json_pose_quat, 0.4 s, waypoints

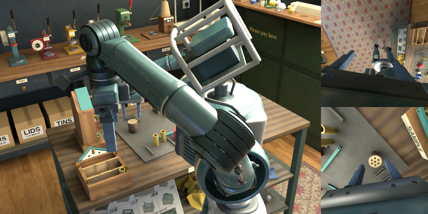R 313 -597 109, 0 2 -100, 99 -12 0, 59. L 327 228 535, 0 0 -100, 0 -100 0, 110. Base. Camera 257 877 935, -5 -88 -48, -100 9 -5
{"right": {"position": [0.313, -0.597, 0.109], "rotation": [0.005, -0.748, -0.663, -0.007], "gripper": 0.059}, "left": {"position": [0.327, 0.228, 0.535], "rotation": [0.000, 1.000, 0.000, 0.000], "gripper": 0.110}, "base": [0.000, 0.000, 0.000]}

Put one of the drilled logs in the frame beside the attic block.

{"right": {"position": [0.312, -0.605, 0.108], "rotation": [0.004, -0.754, -0.657, -0.007]}}
